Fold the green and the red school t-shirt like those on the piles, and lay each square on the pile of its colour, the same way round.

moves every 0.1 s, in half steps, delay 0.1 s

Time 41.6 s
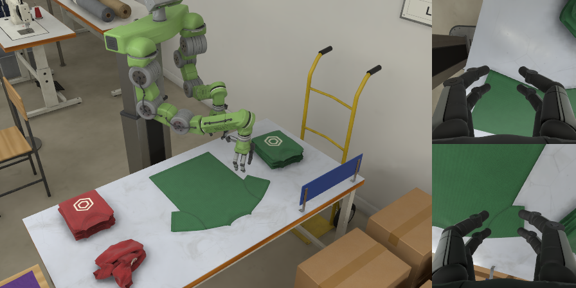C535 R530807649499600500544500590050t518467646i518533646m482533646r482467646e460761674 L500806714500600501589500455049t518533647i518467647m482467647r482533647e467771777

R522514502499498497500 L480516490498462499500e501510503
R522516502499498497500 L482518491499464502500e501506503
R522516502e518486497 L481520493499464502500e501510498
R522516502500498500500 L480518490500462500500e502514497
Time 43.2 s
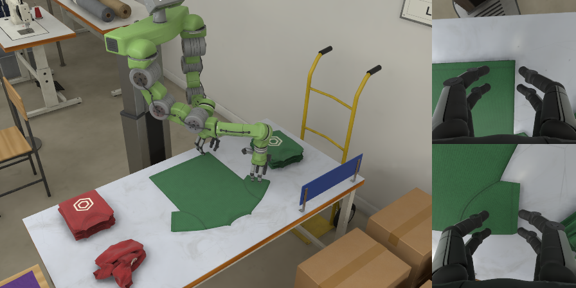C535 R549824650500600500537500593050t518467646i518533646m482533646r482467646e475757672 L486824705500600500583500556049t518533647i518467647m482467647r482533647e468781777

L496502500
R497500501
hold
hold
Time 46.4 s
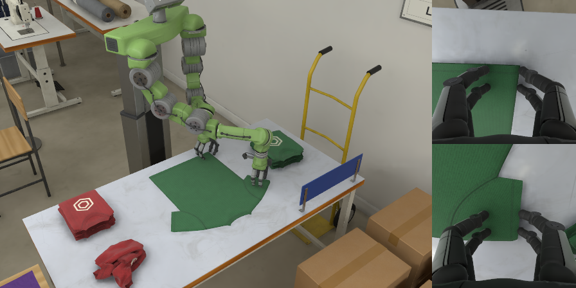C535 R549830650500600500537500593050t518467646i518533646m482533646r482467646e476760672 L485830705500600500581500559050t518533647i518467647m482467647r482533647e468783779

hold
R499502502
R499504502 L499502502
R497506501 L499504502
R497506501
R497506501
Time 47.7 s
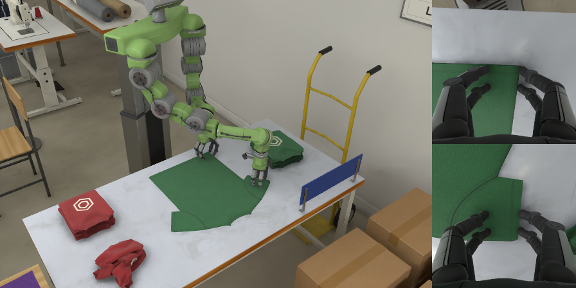C535 R549830650500600499537501593050t518467647i518533646m482533646r482467646e476759672 L485830705500600499581500559049t518533647i518467646m482467646r482533647e468783779

R496506495t500506500 L495504497t500495500i500505500
R494506494t500506500i500495500m500495500r500505500 L495504497t500494500i500505500m500505500r500495500
Rt500506500i500495500m500495500r500504500 L496502500t500494500i500505500m500505500r500495500
R495504497t500506500i500495500m500495500r500504501 L494502499t500494500r500495500
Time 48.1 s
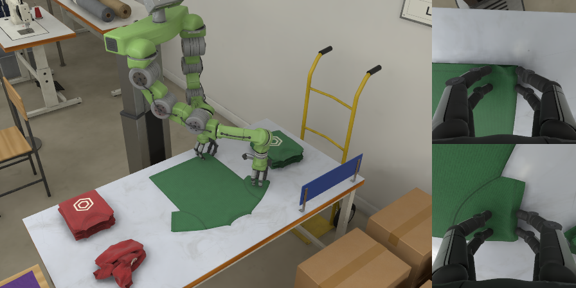C535 R549830649500600499537501593038t519474647i518527646m482527646r482473646e476759671 L484830704500600500581500559037t518525647i518472646m482473646r482527647e468783778

R496506495t500505500i500495500m500495500r500504501 L495504497t500494500i500504500m500504500r500495500
R494506494t500505500i500495500m500495500r500504500 L495504497t500494500i500504500m500504500r500495500
R493504496t500505500i500495500m500495500r500505500 L495502497t500494500i500504501m500504501r500495500
R494506494t500505500i500495500m500495500r500504500 L495502497t500494500m500504501r500495500
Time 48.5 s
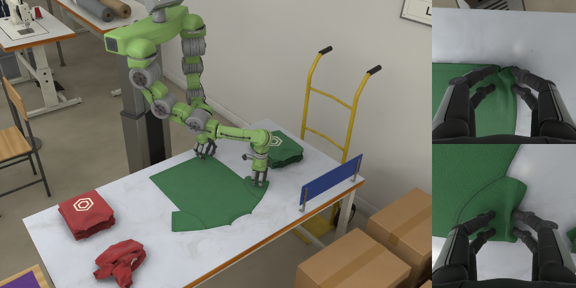C535 R548830648500600500537500593026t519480647i518522646m482522646r482478646e475760671 L483830704500600500581500559024t518518647i518477646m482478646r482522647e468783778

R494506494t500505500i500495500m500495500r500504500 L495504497t500495500i500503501m500504501r500495500
R494506494t500505500i500495500m500495500r500504500 L495506497t500495500i500504500m500505500r500495500
R496506495t500504500i500495500m500495500r500503501 L494504499t500495500i500504501m500505500r500495500
R496506495t500504500i500495500m500495500r500503501 L494504499t500494500i500503501m500504500r500495500
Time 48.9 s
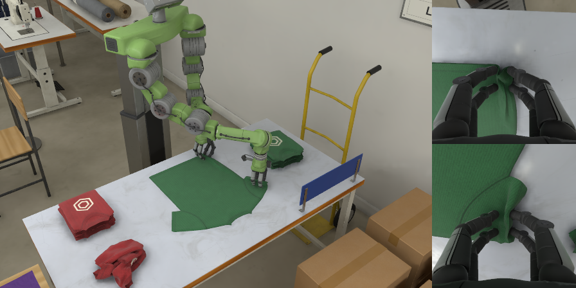C535 R548830646500600500537500593014t519486646i518516647m482516647r482483646e475759670 L482830703500600499581500559012t518511647i518483646m482484646r482516647e468784777

R495506497t500504500i500495500m500495500r500503501 L495504497t500494500i500504501m500504501r500495500
R495506497t500504501i500495500m500495500r500504501 Lt500494500i500504501m500504501r500495500
R495506497t500504501i500495500m500495500r500504501 L497504501t500494500i500504501m500504501r500494500
Rt500504501i500494500m500494500r500504501 L497506501t500494499i500505500m500505500r500494499
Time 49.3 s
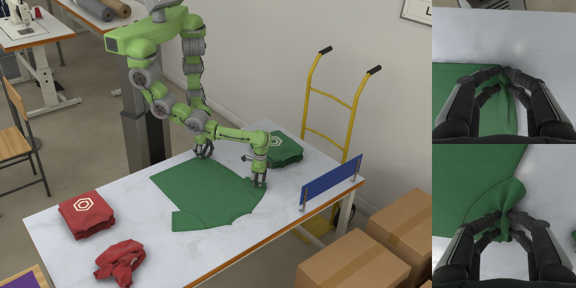C535 R548830645500600500537500593005t519491647i518511647m482511647r482488646e475760670 L481830702500600499581500559002t518505647i518487647m482488647r482512647e468784776

Rt500505500i500494500m500494500r500505500 Lt500495499i500506500m500506499r500493499
Rt500501500i500492499m500493500r500506500 L499506502t500497499i500501500m500507500r500492499
Ri500494498m500493499r500507499 Lt500497498m500507499
Rt500503499r500503499 Lt500493497i500506498m500506498r500492497
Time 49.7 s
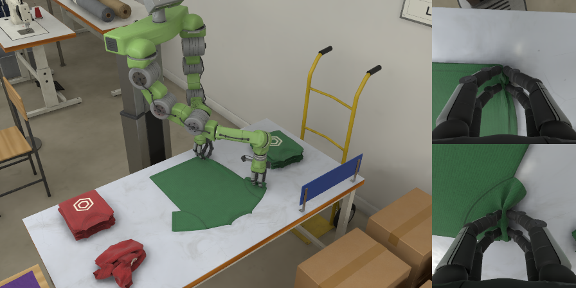C535 R548830645500600500537500593002t519492648i518510649m482508649r482490648e475759670 L481830702500600499581500559001t518505649i518488647m482490648r482510648e468784776

Rt500514494i500481491m500482491r500517492 Lt500480490i500525488m500524487r500475486
Rt500525486i500465478m500466478r500533480 Lt500470481i500539476m500537474r500461473
Rt500534477i500453464m500455463r500544466 Lt500466475i500545467m500544466r500456465
Lm500543467
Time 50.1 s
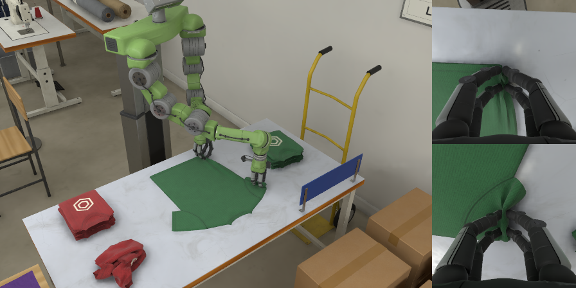C535 R548830645500600500537500593000t519494647i518510648m482507648r482491647e475760670 L481830702500600499581500559000t518503647i518488647m482492647r482508647e468784776

Rt500532478 Li500545468
Rm500456464 Lt500467476
hold
R496502502 L501504503
R494492501501504498500 L499500502
R494478499501510498500 L499494502501500498500
R490460494502514497500 L497488501502500497500
R485450490504518498500 L496482500505500496500
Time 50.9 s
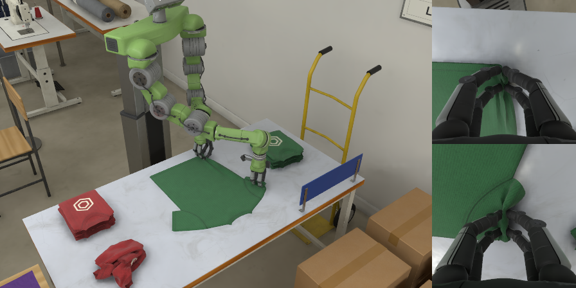C535 R547827645501600501541499591000t519494647i518510648m482507648r482491647e473760670 L481829702501600500581500559000t518503647i518488647m482492647r482508647e468783776

R479448489504518498500 L494482499505500496500
R478452486504518498500 L493482496503500495500
R475458484504520498500 L493484496503500495500
R475462484505520496500 L492486497505500496500
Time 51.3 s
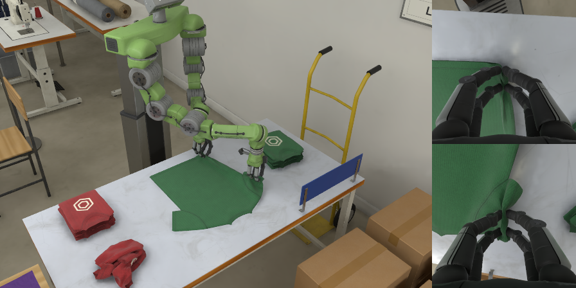C535 R543817642504600503553495585000t519494647i518510648m482507648r482491647e468760669 L480826701504600503581495559000t518503647i518488647m482492647r482508647e469781773

R475468484505520496500 L492488497507500493500
R473472483508520495500 L492490495506500490500
R469476481508518495500 L490490494506500490500
R466476479508518495500 L488490493506500490500
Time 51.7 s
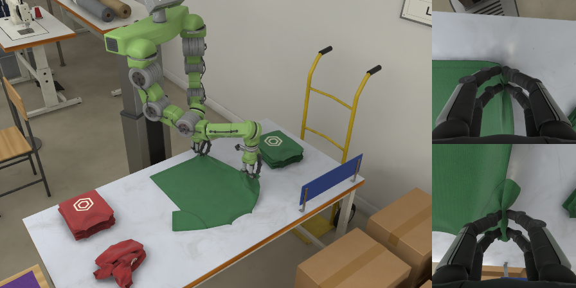C535 R538810638508599507564489576000t518494647i518510648m482507648r482491647e463761667 L479823700509599507580488559000t518503647i518488647m482492647r482508647e469779770

R463478477508520495500e487504494 L486490492506500490500e498478480
R459478475508520495500 L486492492508500491500
R458480473508520495500 L485492493508500491500
R459484475506518494500e471500494 L485492493505500492500e499494487
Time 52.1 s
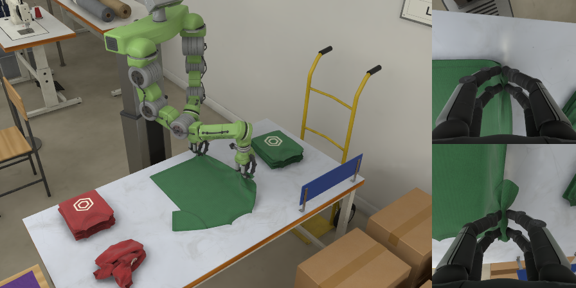C535 R530806633513599511574483565000t518494647i518510648m482507648r482491647e457763665 L477822698516598513579479558000t518503647i518488647m482492647r482508647e468775765

R468484480505514496500 L490494496
R479490489504510498500 L494498499501500498500
R492496495
R497498501
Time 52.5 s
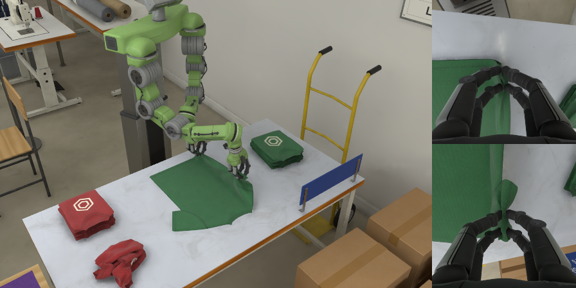C535 R524803629517598513579479557000t518494647i518510648m482507648r482491647e453763664 L475821697520597515578475557000t518503647i518488647m482492647r482508647e468774764

hold
hold
L499498502
hold
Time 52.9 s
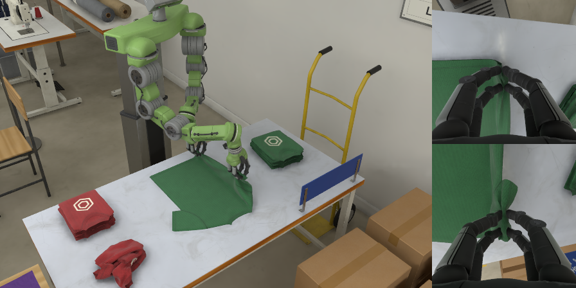C535 R524803629517598513579479557000t518494647i518510648m482507648r482491647e453763664 L475821697519597515578476557000t518503647i518488647m482492647r482508647e468774764

hold
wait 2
R492500497503504499500 L497500501
R482502491504508498500 L494500499501500498500
R473506483507514497500 L490500496
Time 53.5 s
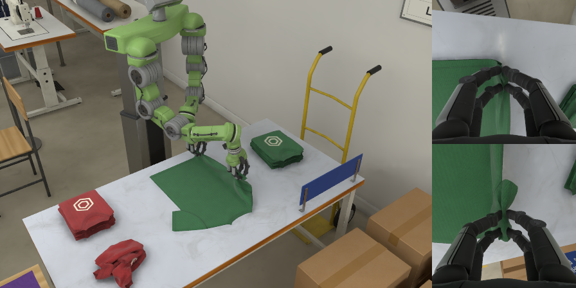C535 R522804628518597514580478555000t518494647i518510648m482507648r482491647e452763664 L475821697520597515578475557000t518503647i518488647m482492647r482508647e468774763

R468508480509516496500 L487500494
R465510476510518495500 L485502493
R465514476510518495500 L486502492498502499500
R469516478510520495500 L487504494
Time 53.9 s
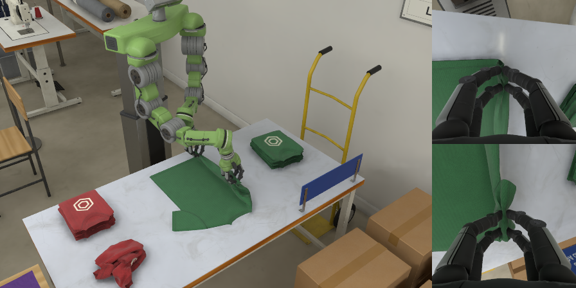C535 R516806623523596518586471543000t518494647i518510648m482507648r482491647e447766663 L472821695521597515578474557000t518503647i518488647m482492647r482508647e467774761

R469516481510520495500 L489504495
R471516482510518495500 L489504495501500498500
R471522482510518495500 L489506495
R469528481510518495500 L488506493
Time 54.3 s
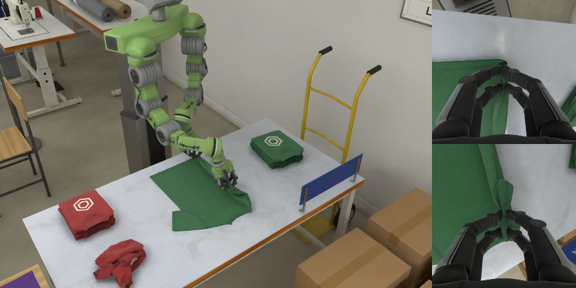C535 R510810618530593522589465528000t518494647i518510648m482507648r482491647e442769662 L470822694522596515578473556000t518503647i518488647m482492647r482508647e467775759

R468534480512516496500 L486508492
R471538479512516496500 L485512493
R473542479510514495500 L487514494
R476544482510514495500 L489514495
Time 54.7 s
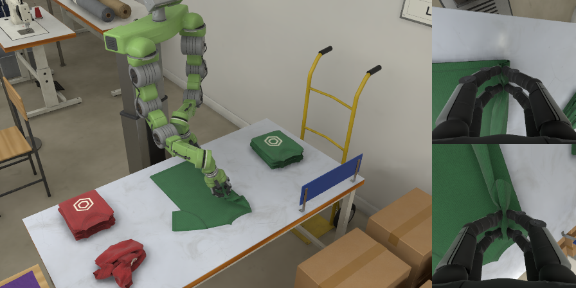C535 R505817614535590526591460516000t518494647i518510648m482507648r482491647e439772661 L467824692522596516578473556000t518503647i518488647m482492647r482508647e466776758

R479544485509514496500e488526493 L489514495
R484538488507512497500e493538493 L490512496e499474497
R489526495506508499500 L494510499
R496508500
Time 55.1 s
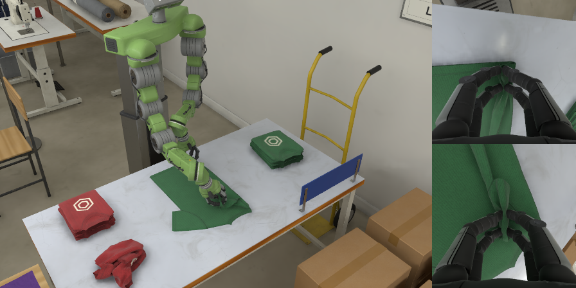C535 R501826611540587529590457504000t518494647i518510648m482507648r482491647e436778659 L465827690522596516578473556000t518503647i518488647m482492647r482508647e465773756

R496504502
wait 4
R501498503
hold
hold
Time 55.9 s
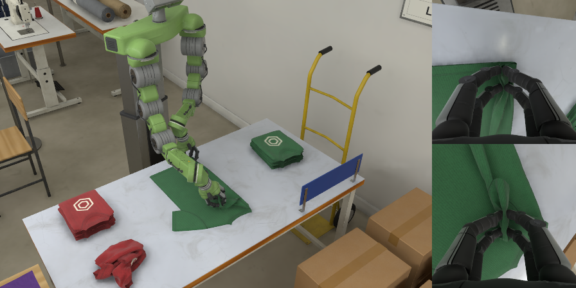C535 R501827611540587529590457504000t518494647i518510648m482507648r482491647e436778659 L465828690521596515578474556000t518503647i518488647m482492647r482508647e465774756

hold
R505494503501500498500 L502496504
R508488505499498497500 L504494505
R511486505 L505492508
R511488505498496499500 L506494509
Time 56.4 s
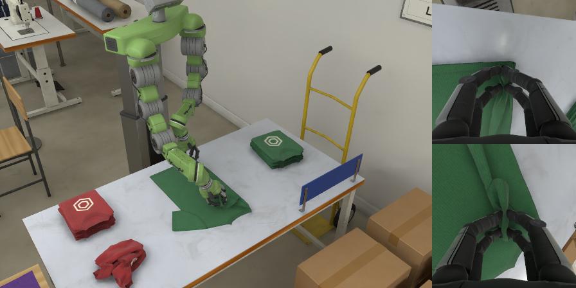C535 R502826611541587529590456505000t518494647i518510648m482507648r482491647e437778659 L466827691521596515578474556000t518503647i518488647m482492647r482508647e466773757

R513494506499496497500 L506498509
R513500506498496496500 L507500507
R510506506497496498500 L507504507
R508508505498496499500 L505508508500498500500
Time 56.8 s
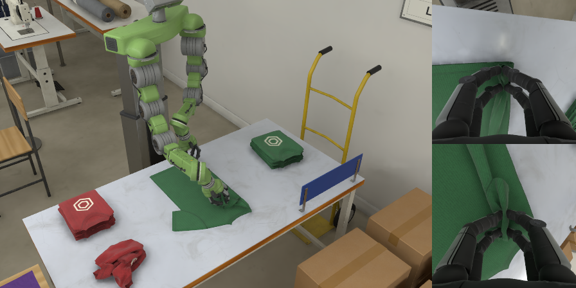C535 R505826612541586529589455508000t518494647i518510648m482507648r482491647e438780658 L468827692521596515578474556000t518503647i518488647m482492647r482508647e466773758

R504506505
R501500503498498499500
L501500503
hold
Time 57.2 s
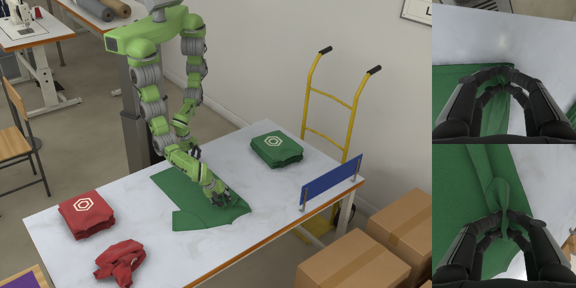C535 R505827612541586530588455510000t518494647i518510648m482507648r482491647e438781658 L468828692521596515578474557000t518503647i518488647m482492647r482508647e466774759

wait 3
L500500504
hold
hold
L501500503
hold
R498500503499500502500t501528482i500458469m500460469r500539472 L499500502499500502500t500471480i500541473m500538472r500461471
R496498502498500503500t501510492i500478486m500480486r500520488 L497500501498500503500t500490491i500522488m500519488r500480487
R494496501497500505500t501489499i500505497m500508497r500494498 L496500500498500503500t500513498i500497498m500493498r500507497
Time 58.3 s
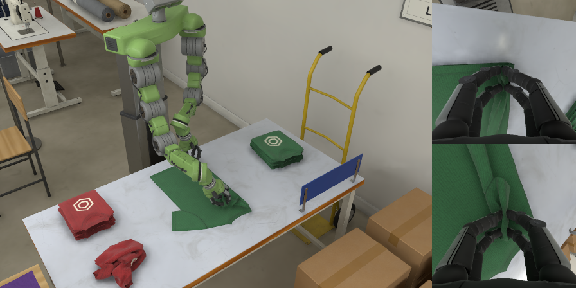C535 R505827612540587529589455511000t518494647i518510648m482507648r482491647e438781658 L468828692520597515578475557000t518503647i518488647m482492647r482508647e466774759

R494496501497500505500t500481500i500515499m500518499r500484500 L494498499497500505500t500521499i500486500m500483500r500517499
R494496501496502507500t500480501i500519500m500520500r500481501 L494498499t500522500i500482501m500481501r500519500
R493496503496500507500t500488501i500515501m500515501 L496498500496500502500t500513501i500486502m500484502r500516502
R493496503497500505500t500497500i500506500m500505500r500495500 L494498499495500504500t500503501i500495501m500494501r500506501
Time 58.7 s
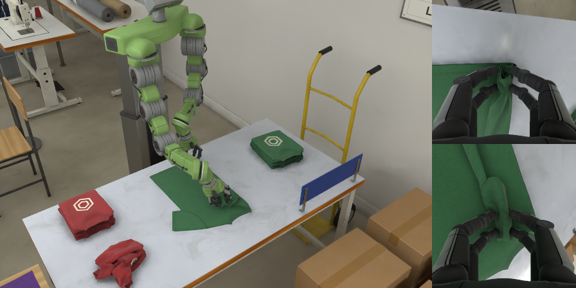C535 R504826612537589526591460511032t518475646i518523646m482523646r482477646e438781659 L467828692518597513579478557032t518525646i518477646m482477646r482523646e467775759

R493498503497500505500t500501500i500501500 L494498499497500505500m500500501r500500501
R493498500494500506500i500499500r500501500 L496498500497500505500m500502500r500498500
R493496500494500506500t500501500 L494500499t500499500
R494496501497500505500 L494500499498502503500
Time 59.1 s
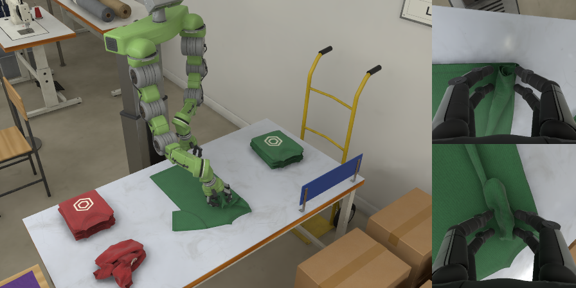C535 R502826612533591524592464513036t518474646i518526646m482526646r482474646e438781660 L466828691515598511579482558035t518525647i518474647m482474647r482526647e467775760

R494496501497500505500 L495498497497502505500
R493496503496500507500 L497498498495500504500
R493496503496500507500 L496498500496500502500
R495498504497500505500 L494498501498500503500
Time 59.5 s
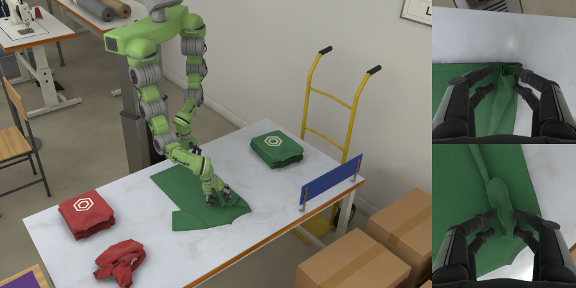C535 R501826612529593521594468513035t518475646i518525646m482526646r482475646e439780660 L465828690512599509580485558034t518525647i518474647m482474647r482526647e467776760

hold
R499498502
hold
hold
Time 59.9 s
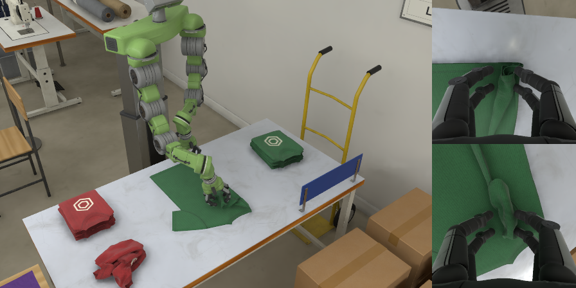C535 R501826611527594520594469514035t518475646i518525646m482526646r482475646e439780660 L464828690511599508580487558034t518525647i518474647m482474647r482526647e467776761

hold
hold
R496500502495500504500 L497500501497500501500
R494502501492500509500 L495500497495500504500
R493502500491500511500 L492500497496500507500
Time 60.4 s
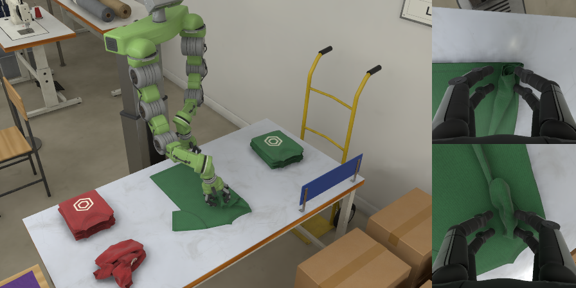C535 R500826611525595518595473514035t518475646i518525646m482526646r482475646e439781661 L464828689510599507581488558034t518525647i518474647m482474647r482526647e467777761

R493502500491500511500 L492500497496500507500
R492502502491500511500 L493500496494500506500
R492502502493500512500 L493500496494500506500
R492502502493500512500 L492500497496500507500
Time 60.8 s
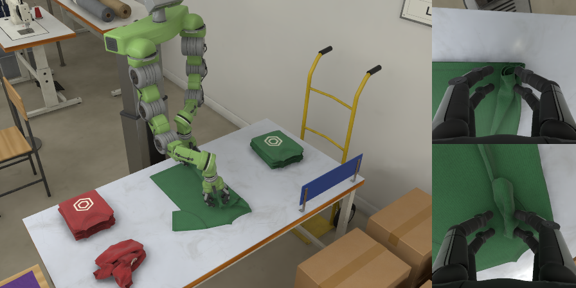C535 R498827611517598512597481516035t518475646i518525646m482526646r482475646e440780662 L462828688505600503581494558034t518525647i518474647m482474647r482526647e467778762

R492500502491498511500 L492500497497500505500
R490500501491498511500 L492500497495498504500
R488500500491500511500 L489500495494500506500
R479502499493500512500 L482500491495500508500
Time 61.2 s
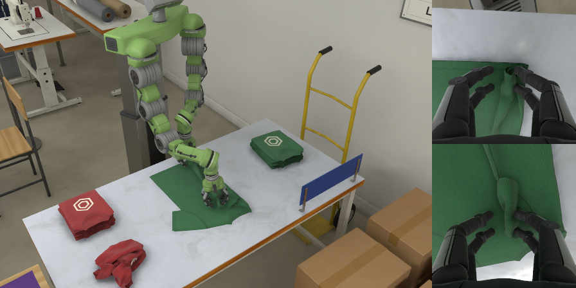C535 R496827610510599507598489517035t518475646i518525646m482526646r482475646e440780663 L460828687502600501581498559034t518525647i518474647m482474647r482526647e467778762

R469502497494500510500 L475500484494500510500
R463500496496500507500 L472498480492500509500
R460500496494500506500 L472498480492500509500
R460500496494500506500 L473498483494500510500
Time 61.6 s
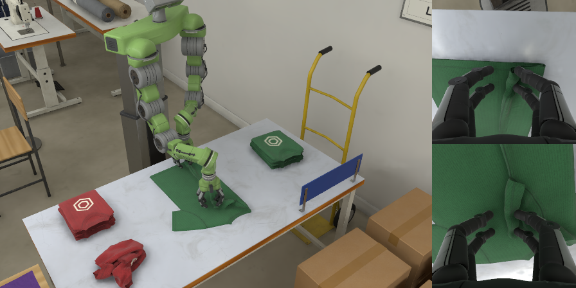C535 R490828609504600502598496518035t518475646i518525646m482526646r482475646e439781665 L455828683495600496581506559034t518525647i518474647m482474647r482526647e467779761

R464500497496500507500 L474498486495500508500
R479498499 L484498492
R492498502
L499498502497500501500
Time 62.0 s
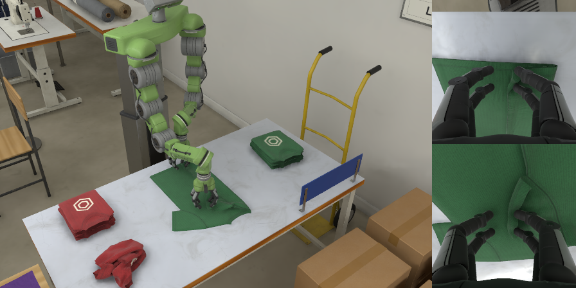C535 R484828608500600500598500518035t518475646i518525646m482526646r482475646e436782667 L451828680491599493580511558034t518525647i518474647m482474647r482526647e467780759

L501500503
hold
L501498503500500500500
R501488503500498500500 L502490501501500498500
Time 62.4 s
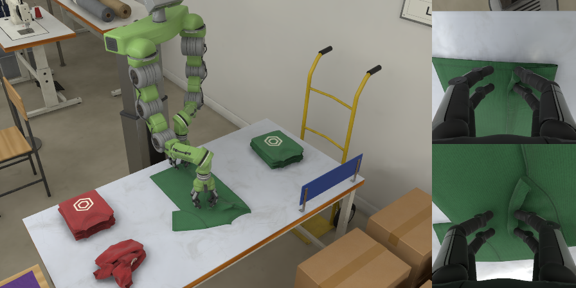C535 R484828608500600500598500518035t518475646i518525646m482526646r482475646e436782667 L451828680490599493580512558034t518525647i518474647m482474647r482526647e467780760

R505478503500492500500 L503484502
R518476504500482500500 L506486501501500498500
R530482505500478500500
R524488503499484502500 L502496501501500498500
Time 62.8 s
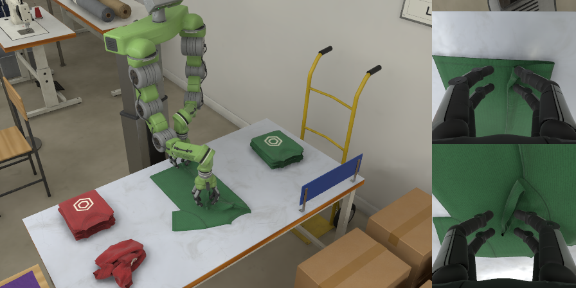C535 R487824609500600500596500528035t518475646i518525646m482526646r482475646e438780666 L452826680491599493580511558034t518525647i518474647m482474647r482526647e467779759

L499498502
hold
hold
hold
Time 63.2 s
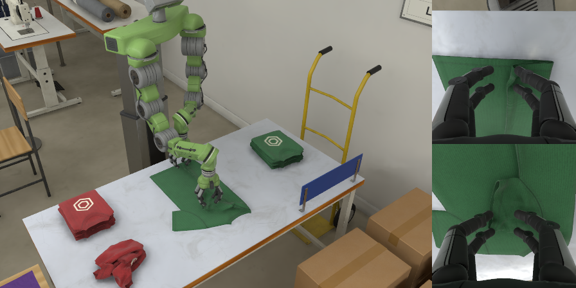C535 R488824609499600500595501531035t518475646i518525646m482526646r482475646e439780665 L452825680492599494580510559034t518525647i518474647m482474647r482526647e467779759

hold
R507500504500498500500 L505500503
R515502507500496500500 L508500505
R517502506500494500500 L510500506501500498500
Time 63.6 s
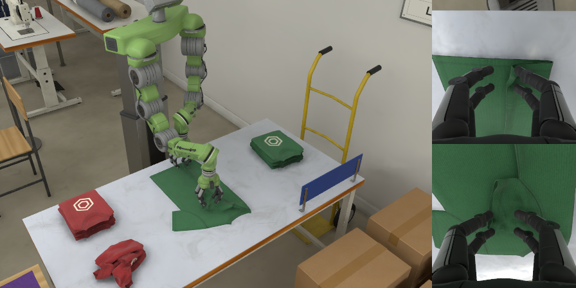C535 R490824609499600500595501532035t518475646i518525646m482526646r482475646e440779665 L453826680492599494580510559034t518525647i518474647m482474647r482526647e467779759

R517500506498494499500 L508502505
R518500504499494497500 L508502505501500498500
R516502505501496498500 L508502505
R516502505500496500500 L510502506501500498500
